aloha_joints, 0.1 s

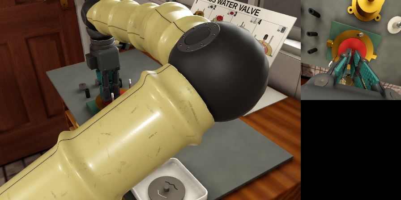R joints 122 28 73 104 -64 -82 -90, 675 1 963, 0 0 -100, -34 -94 0, 10. Torso joints 455. Camera 197 -589 1405, 63 57 -53, 65 -76 -5
[2.122, 0.493, 1.266, 1.822, -1.111, -1.437, -1.570, 0.09, 0.455]

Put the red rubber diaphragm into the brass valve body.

[2.120, 0.493, 1.263, 1.825, -1.114, -1.433, -1.569, 0.00, 0.455]
